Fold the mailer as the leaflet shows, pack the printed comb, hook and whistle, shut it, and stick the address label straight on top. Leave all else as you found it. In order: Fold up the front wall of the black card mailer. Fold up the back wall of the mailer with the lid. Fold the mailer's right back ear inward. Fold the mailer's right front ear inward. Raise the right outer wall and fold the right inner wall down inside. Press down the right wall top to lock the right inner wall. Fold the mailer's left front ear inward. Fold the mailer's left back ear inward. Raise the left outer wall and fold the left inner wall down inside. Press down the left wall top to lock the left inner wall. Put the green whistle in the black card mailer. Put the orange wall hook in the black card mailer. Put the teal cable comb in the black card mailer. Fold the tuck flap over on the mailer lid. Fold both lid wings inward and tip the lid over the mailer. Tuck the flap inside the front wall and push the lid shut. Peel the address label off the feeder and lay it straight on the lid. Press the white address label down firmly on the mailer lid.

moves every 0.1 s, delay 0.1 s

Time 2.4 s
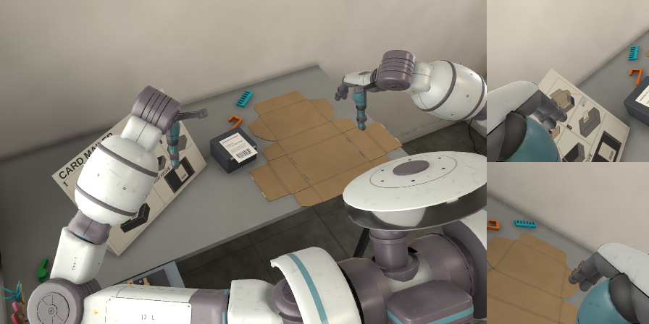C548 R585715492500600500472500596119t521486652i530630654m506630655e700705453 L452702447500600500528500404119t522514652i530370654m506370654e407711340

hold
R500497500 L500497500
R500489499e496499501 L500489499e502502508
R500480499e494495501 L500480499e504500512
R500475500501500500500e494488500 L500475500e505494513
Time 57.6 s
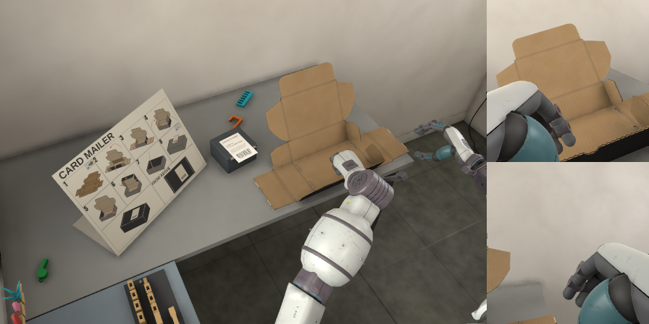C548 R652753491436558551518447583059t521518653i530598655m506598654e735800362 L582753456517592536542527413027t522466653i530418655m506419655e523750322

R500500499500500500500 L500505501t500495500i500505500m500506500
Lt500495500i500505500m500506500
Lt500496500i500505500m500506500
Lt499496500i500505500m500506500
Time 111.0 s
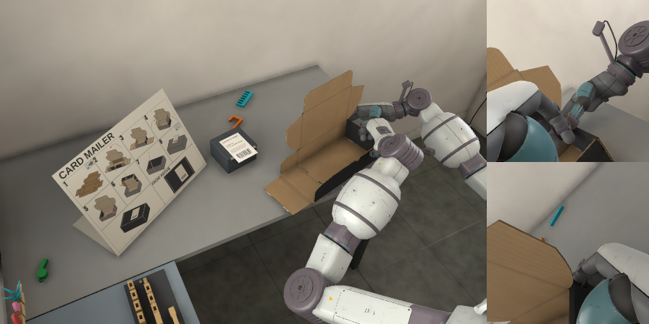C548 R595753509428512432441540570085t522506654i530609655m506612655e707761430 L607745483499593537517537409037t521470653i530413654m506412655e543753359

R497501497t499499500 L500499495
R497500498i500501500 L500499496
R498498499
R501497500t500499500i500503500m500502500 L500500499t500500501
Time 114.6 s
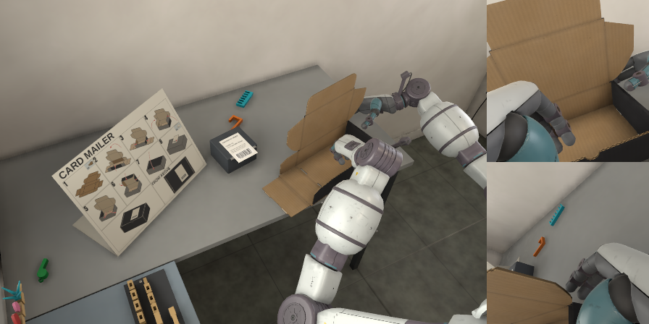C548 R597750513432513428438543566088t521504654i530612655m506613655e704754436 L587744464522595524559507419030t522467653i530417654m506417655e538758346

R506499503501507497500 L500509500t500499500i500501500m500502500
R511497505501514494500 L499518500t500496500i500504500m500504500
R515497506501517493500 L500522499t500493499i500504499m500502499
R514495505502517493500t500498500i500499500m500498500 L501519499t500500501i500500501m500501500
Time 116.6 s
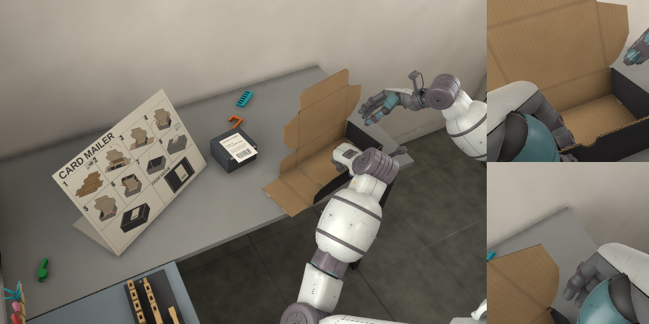C548 R607739510426566487510530595058t521517653i530595655m506595655e728754436 L587753464521595524559507419000t521452653i529435655m506435654e539762342

R499491486517495481500t500501500i500498500m500499500
R498492483518492479500t500505499i500496499m500498499e503477514
R498493483519491478500t500502500i500501500m499500500e503476514
R499495484518489478500i500502500m500501500e502477513
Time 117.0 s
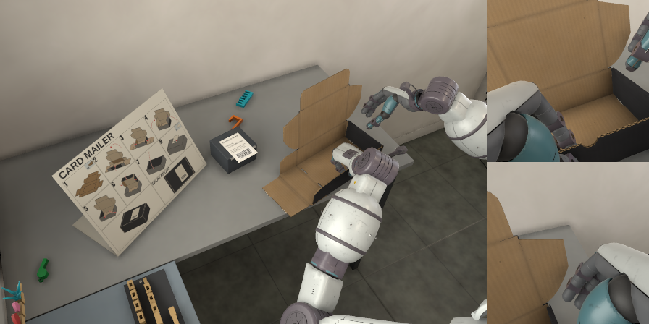C548 R608736505448586501507503600052t521521653i530592654m506594654e729745442 L587753464521595524559507419000t521452653i531436655m505435654e539761342

R498498487514485479500e501478513
R498500491510482480500e502477512
R498504496505479481500
R497506500500476482500
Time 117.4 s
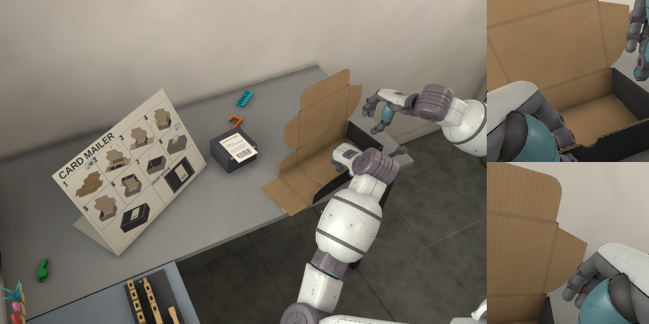C548 R608736500475596511482485597054t521521653i530595655m506595654e729736447 L587753464521595524559507419000t521452653i531436655m505435654e539761342

R496508502497475483500
R496507503496477484500
R498504502497485490500
hold
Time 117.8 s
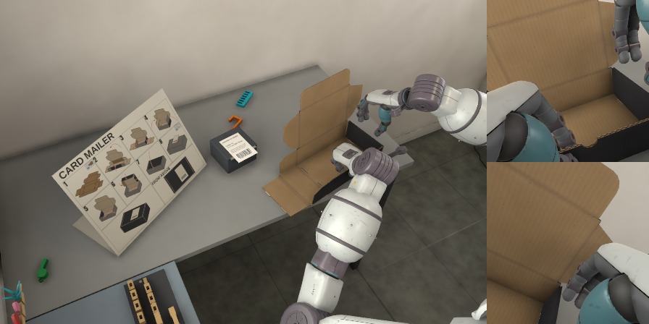C548 R607739500498600503448496585054t521521653i530595655m506595654e727728450 L587753464521595524559507419000t521452653i531436655m505435654e540761342

hold
R500500500
hold
R499504499500502501500m500499500
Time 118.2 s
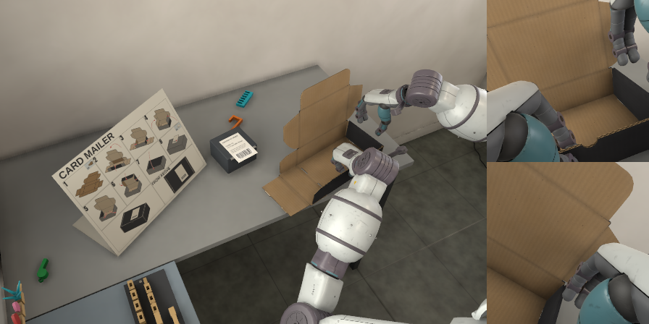C548 R607739500498600502446497584054t521521653i530595655m506595654e727728450 L587753464521595524559507419000t521452653i531436655m505435654e540761342

R499506498500503501500
R498508497500503500500
R498507498500503500500
R499510499
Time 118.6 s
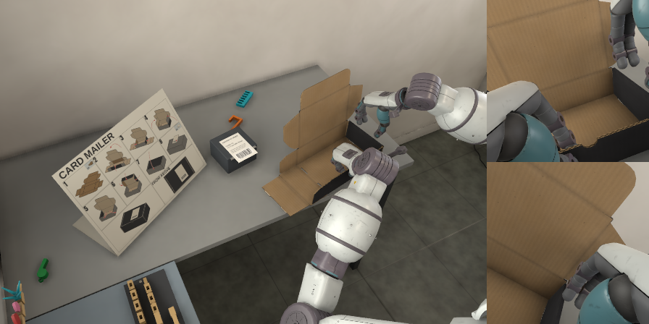C548 R606742499498600502449497586053t521521653i530595655m506594654e726730450 L587753464521595524559507419000t521452653i531436655m505435654e539761342

R500512500
R501513500e504505498
R500513500t500501500e505503499
R500518500
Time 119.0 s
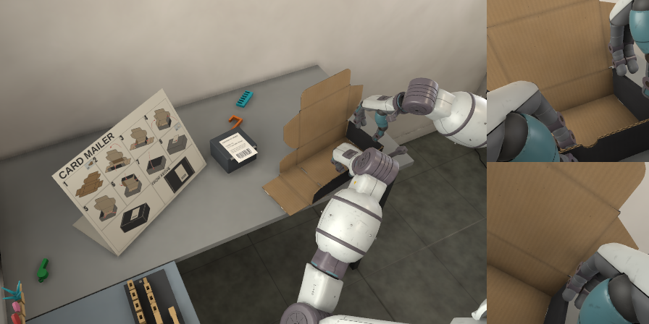C548 R606745499498600502450497587053t521522653i530595655m506594654e727731449 L587753464521595524559507419000t521453653i531436655m505435654e540762342

R500522501 L499501501499500500500
R500522502t501499501
R501521502
L499501502
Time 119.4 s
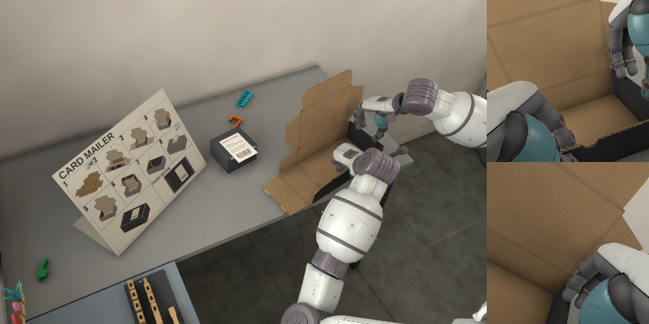C548 R606746499498600501450499587052t520522652i530595654m506594654e726731449 L587753464521595524559507419000t521452653i531436655m505435654e540762342

Rt502498501
Ri500499500
hold
R500519502
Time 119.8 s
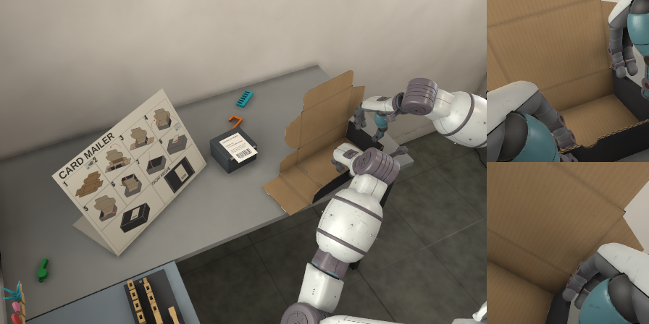C548 R606746499499600501450499587052t520523653i530595654m506594654e726731449 L587753464521595524559507419000t521452653i531436655m505435654e540762342

R500513502t503497502
R500506501t503497502
R500498501
R500491500t503497501
R500484500
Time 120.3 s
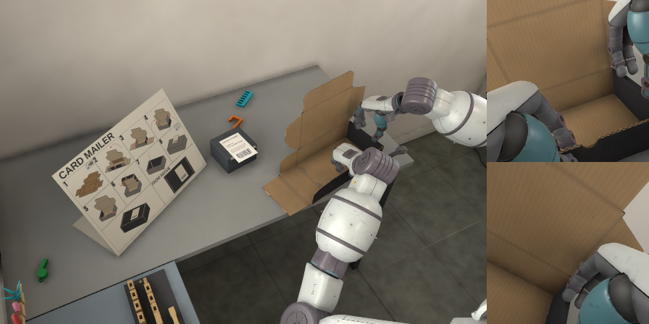C548 R606745499499600501450498587054t522520654i530594654m506594654e726731450 L587753464521595524559507419000t521453653i531436655m505435654e539762342

R500482500t499501499
R500489500
hold
R500500500
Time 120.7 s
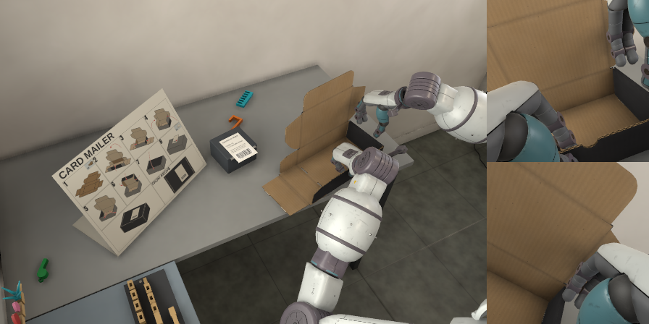C548 R606739499498600502450497587053t522521654i530594654m506594654e725729450 L587753464521595524559507419000t521453653i531436655m505435654e540762342

hold
R501500500t499500500 L502500500
R508500502500499500500 L510500501500499500500
R516500504500498500500 L519500502500498500500
R521500505500498500500e522498499 L525500503500498500500t503468486e511503514
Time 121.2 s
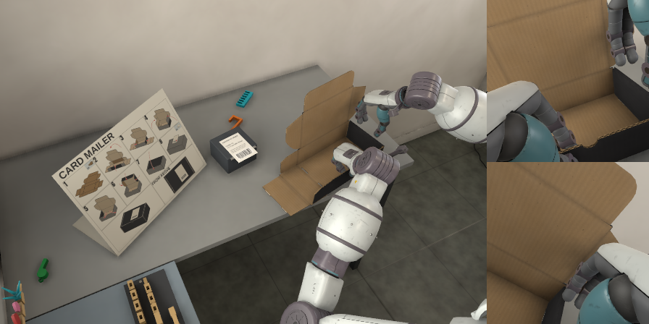C548 R607739499498600502450497586053t522521653i530594654m506594654e726729450 L588753464521595524559507420000t521453653i531436655m505435654e540762343

R522501504500498501500 L525500504500498501500
R521500504500498500500 L524500504500498500500
R519501504500497500500 L522500503500498500500
R512500503 L514500502
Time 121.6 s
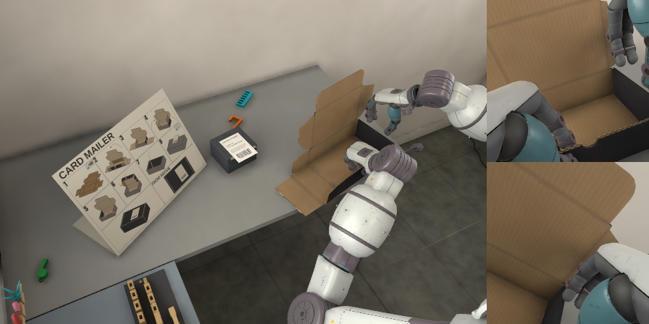C548 R617739501498600503447496585053t521521653i530594654m506594654e737728449 L600753465521595525562507422000t521453653i531436655m505435654e548764351

Lm502511494
hold
hold
hold
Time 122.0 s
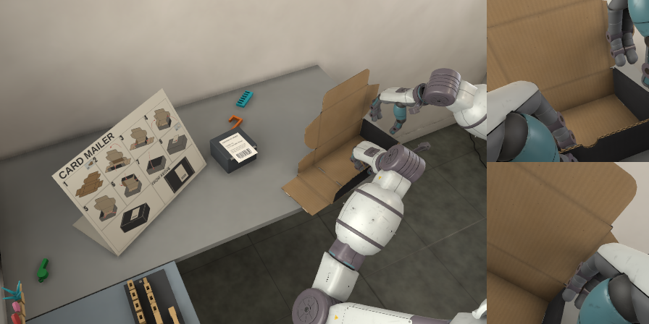C548 R619739502497600503446496584053t521521653i530594654m506594654e739729449 L602753466520595525563507422000t521453653i531436655m506435654e548764351

R490498493500490506500t500502500i500499500m500499500
R480497486501479512500t500506500i500495500m500495500 Lt502476490i498516493m500508496
R475501485501474515500t500509500i500492500m500492500 Lt501492497i499505498m500503499
R475509488501475515500t500511500i500490500m500490500 Lt500501500i501500500m500499500
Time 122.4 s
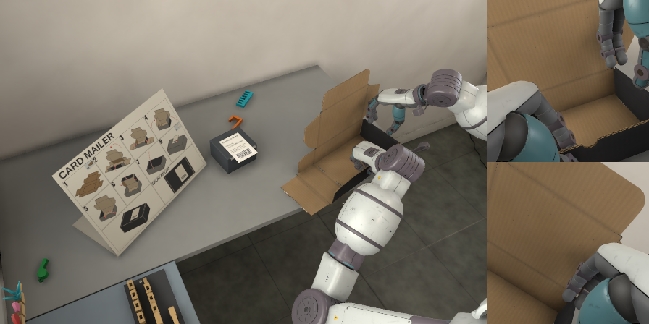C548 R613738498486599503431489572047t521524654i530591654m506591654e741733446 L602753466520595525563507422000t521453653i529436655m506435654e548764351

R478522492501479513500t500501500i501500500m499500500e507520489 Li501499500
R483534495501484511500t500508498i500495499m500498499 L500500500499501500500
R491542497t500501500i500499500m500499500 L500500500499502500500
R498544499500497503500t500504500i500496500m500496500 Lt500501500i500499500m500499500
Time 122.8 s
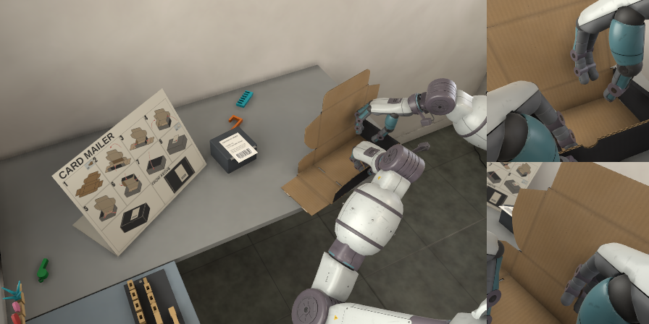C548 R604748495470595499417475550032t522533653i530585654m506586654e743741442 L602753466520595524562507422001t521455653i530434655m506433655e548764351

R500534500t500502501i500497501m500496501 L499500500499503501500t500504500i500494500m500494500
R500523500t500500499i500499500m500499500 L498500500498504501500t500501500m500497500
R500517499t501512497i500493498m500496499 L497500500497506501500t500503500i500493500m500495500
R500516499t500501500i500499500m500498500 L497500499496507501500t500501500i500498500m500498500
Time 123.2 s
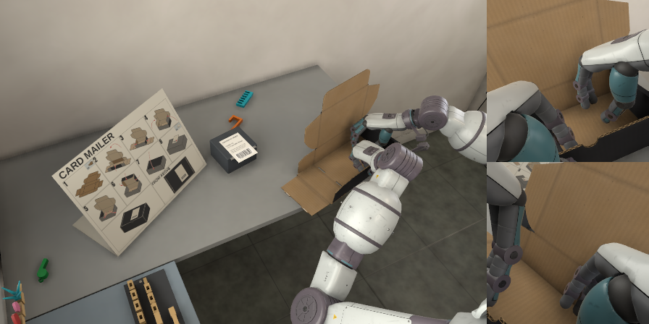C548 R604761495469595498417474549027t522535653i530582654m506583654e744747438 L602753466520596521558506419008t521457653i530429655m506429654e547763352

R500510500t500503500i500497500m500498500 L496499500494510502500t500504500i500496500m500495500
Rt500508498i500493498m500496499 L494500500491513504500t500502500i499499500m499498500e488483506
Rt499493502i500501500m500500501 L492502501489515504500t500505500i499496500m499495500e487479509
Rt499490503m500501501 L492501501489517504500t500502500i500499500m500498500
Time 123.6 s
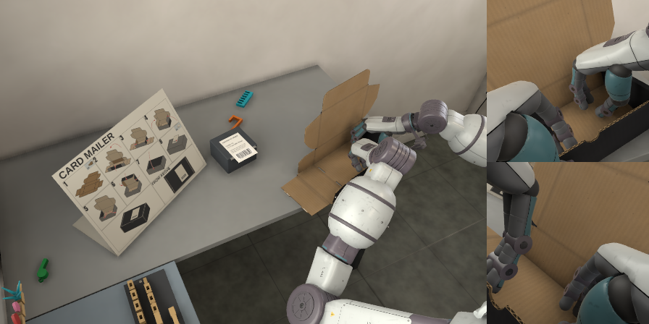C548 R604763494469595499417474549010t523546650i530575653m506579654e744747438 L600753464518598508544499410015t521460653i530425655m506425654e542756354

Rt498485504 L493501500489517504500t500504500i500495500m500495500
Rt498484504 L493500499490516504500t500501500i500498500m500499500
Rt498483504 L493501498491516503500t500505500i500495500m500496500
Rt498482504 L493501497492516502500t501502500i500499500m500499500
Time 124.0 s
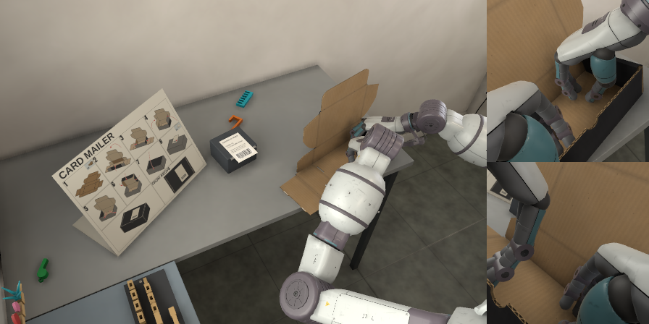C548 R604763495469595499417473549016t522544651i530580654m506580655e743747438 L596754463511599489521487403022t521464653i530421655m506421654e539749358

R501508500t498480504 L493501496493515501500t501505500i500496500m500495500
Rt498479503 L494501495494514501500t500501500i500499500m500498500
Rt498478503 L495501495495513500500t500504500i500495500m500495500
Rt498477503 L495501494496513500500t500502500i500498500m500499500
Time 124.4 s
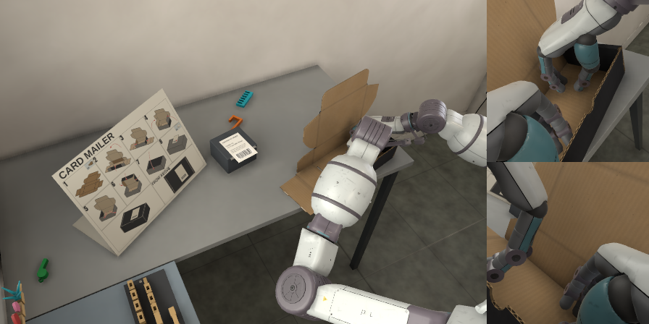C548 R603763495468595499417473549018t522542652i530580654m506580655e743747438 L593754460504597478500478402030t521468653i530418655m506417654e537746359

Rt498477503 L494501494496513500500t500505500i500495500m500496500
Rt498476503 L494501494496513500500t500502500i500499500m500499500
Rt498476503 L494501494496513500500t500504500i500496500m500496500
Rt498475503 L494501495496512500500t500507500i500494500m500493500
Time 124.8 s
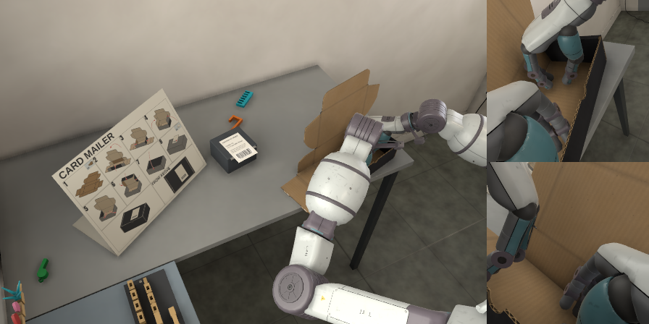C548 R603762495468595499417473549020t522540652i530580654m506580655e743747438 L591754457499596472481473406037t521471653i530414655m506414654e535743358

L497501497497508500500t500510500i500490500m500490500
Rt498475503 L499501500t500511500i500489500m500489500
Lt500510500i500490500m500490500
Rt498475503 Lt500506500
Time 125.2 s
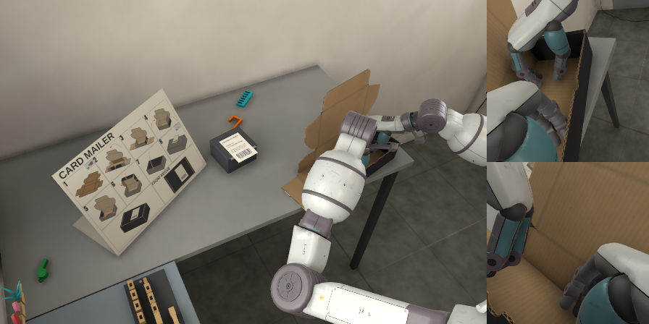C548 R603762495468595499417473549023t521538653i530580654m506580655e743747438 L589754456496595469472469409060t521482653i530402655m506402655e534742359

Rt499475502
hold
L500501502
L500502502
hold
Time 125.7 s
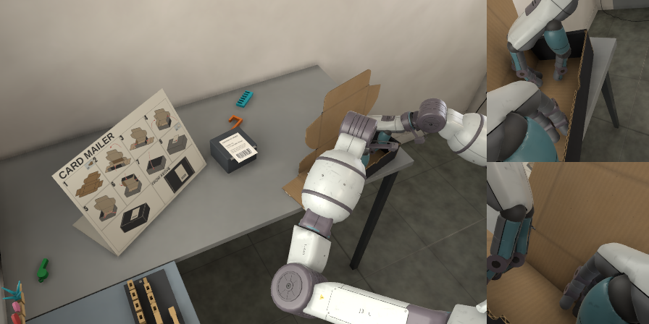C548 R603762495468595499417473549024t522536653i530580654m506580655e743747438 L589754456496595469472469409068t521486653i530398655m506398654e534742359

Rt498476502
hold
hold
L489500493507506497500
L479500489514511495500
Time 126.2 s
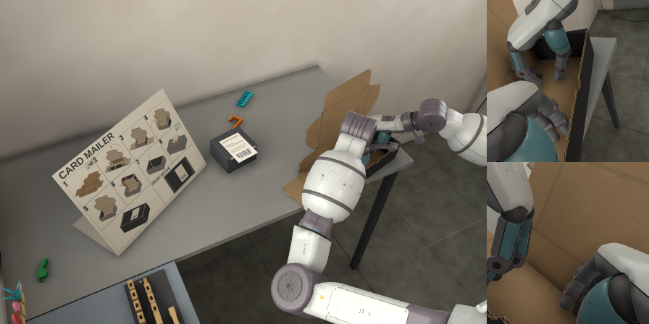C548 R604762495468595499417473549024t522536653i530580654m506580655e743747438 L588754455497596473469473409068t521486653i530398655m506398654e533743356

Rt497475502 L476501501514511495500
L483502521510509496500
Rt499477502 L495503534505507498500
L507503537501507499500t499498500m500501500
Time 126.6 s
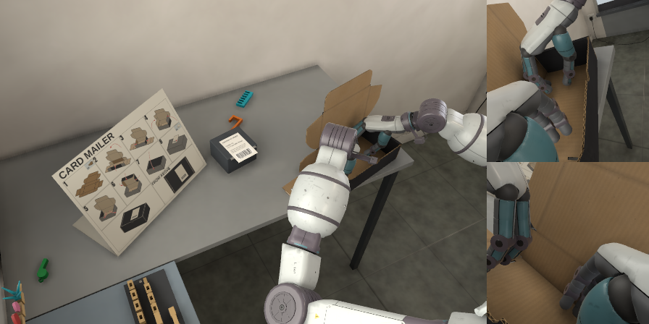C548 R603761495469595499417473549027t521533654i530580654m506580655e743746438 L581755462500599488455489411070t522488653i530398655m506398654e531745351

Rt499480501 L519502532500507500500
Rt499488501 L527501525500507500500t500497500i500502500m500502500
Rt500502499i500498499m500498499 L533500515501505500500t500495500m500501500
Rt500509498i500495499m500497498 L533500507501503500500t501490500i500505500m500502500e510500514
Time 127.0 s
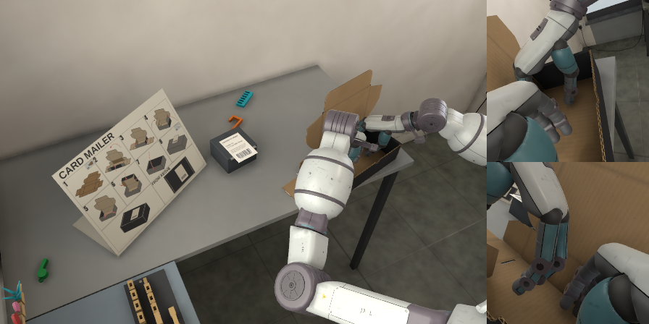C548 R604762495469595499417474549025t522534653i530580654m506580655e743746438 L592755472499599488447489416068t520487653i530399655m506399654e538744362

R500512500499500500500t500513497i500493498m500495498 L521501502t502484499i500509499m500504499
Rt500512498i500494499 L507501502500500500500t501500500i500499500m500501500
Rt500506499m500498500 L500502501m500499500
Rt498487504i500507502m500505502 L497501500t500502500i500501500m500501500
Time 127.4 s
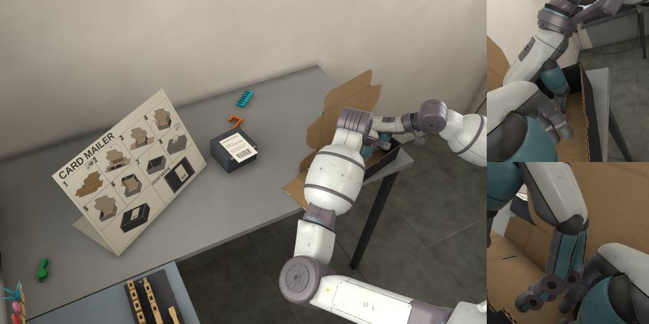C548 R604764495469595498417474550005t523549650i530572652m506575653e744747438 L598755472499599488446489417060t521481653i530401655m506401654e540744364

Rt498483505 L484500497t500496500i500505500m500505500
Rt498480505m500504501 L470499494i500506500m500506500
Rt498479504 L463496489t500495500i500505500
Rt498477504 L466489485t501495500i500506500m500505500
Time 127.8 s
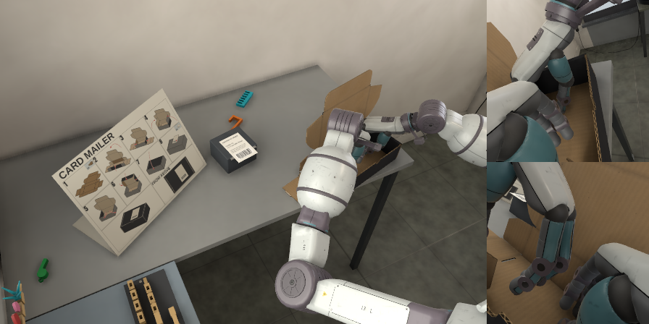C548 R604763495469595498417473549014t522545651i530580654m506579654e743747438 L587754470499599488446490417050t521477653i530407655m506406654e535743359

Rt498477504 L472474485500498500500t500492500i500508500m500508500
Rt498476504 L477463486501496498500t500490500i500510500m500510500
Rt498476503m500502500 L473468486505492492500t500490500i500511500m500511500
Rt498477503 L466482485510488485500t500490500i500505500m500511500
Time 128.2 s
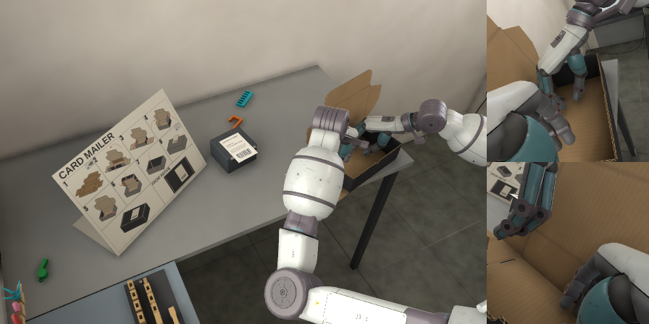C548 R604762495468595499417473549020t522539652i530580654m506580654e743747438 L576741463504600492451495413028t521466653i530419655m506417654e528740352

Rt498477503 L462494485513486481500t500497500i500505500m500505500
Rt497478503 L464500486514486480500t500497500i500504500m500504500
L466504487514485480500i500502500m500501500
L467505489515485479500t501490498i500506498m500504499
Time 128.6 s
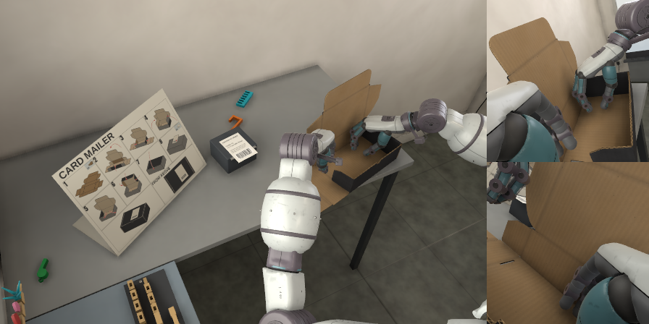C548 R603762495469595499417473549023t521537653i530580654m506580654e743747438 L562739458532594515472524407017t521462653i530424655m506424654e525750329

Rt498478502 L465507493514485479500t500498500i500501500m500501500
Rm499502501 L464512499512485479500t500496499i500504499m500501500
L463520513507486482500t499503501i500498501m500499501
L465527527502487484500
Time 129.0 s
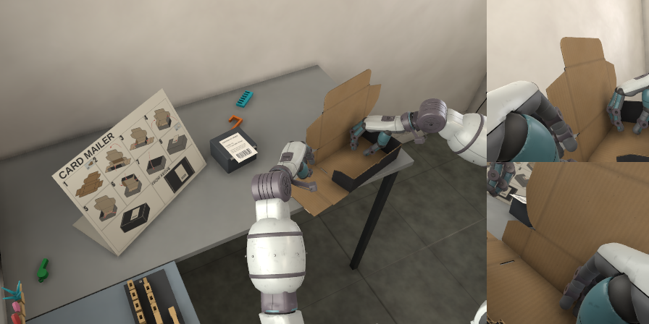C548 R603762494469595499417473549024t521536653i530580654m505581655e743747438 L548742459552577538502543410010t522457653i530427654m506425654e531762314

L468529536499488485500
L475531538498488484500t500501500
Rt499480502 L494530539497486482500
L515528535496486482500
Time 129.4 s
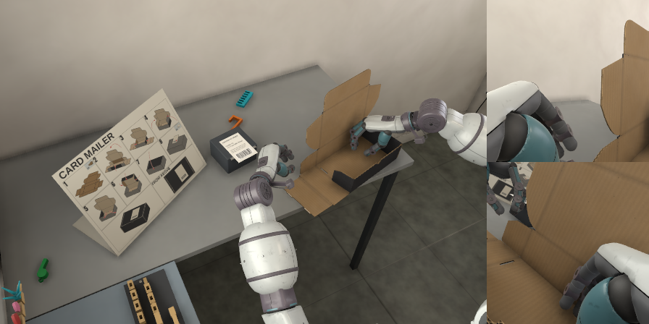C548 R603762495469595499417473549026t521534653i530580654m505581655e743747438 L539752474562564545528536411014t521459653i530425655m506425655e538768323

Rm500501500 L527519512497490487500
Rt499481502 L529509487501495494500
L528503475507502503500
L528502477512507511500
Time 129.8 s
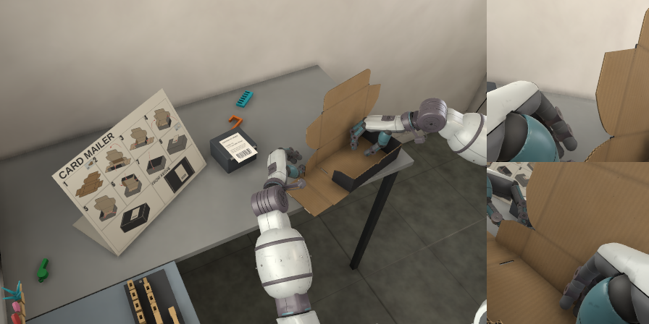C548 R604762495469595499417473549026t521534653i530580654m505581655e743747438 L551756472565557551537535414013t521459653i530425655m506424655e545776317

Rt498482502 L524502486514511517500
L520501493514513520500
Rm501500499 L516500497514513521500
L515501498513513521500t500501501
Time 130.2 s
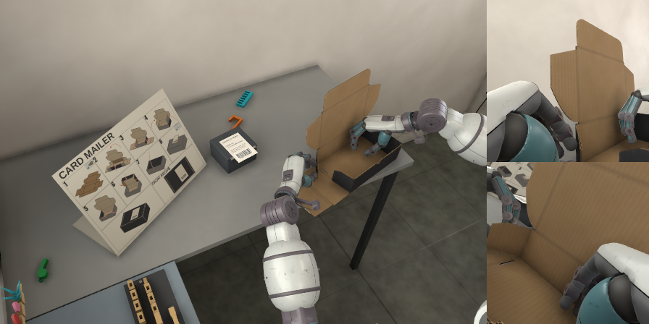C548 R604762495469595499417474549026t521534653i530580654m506581654e743747438 L559756467556563554510560420014t521459653i530424655m506424655e546778313

Rt498483503 L514501500510514522500
L513500502507514524500
L511498504504513524500
Rm500501501 L510498506501513525500
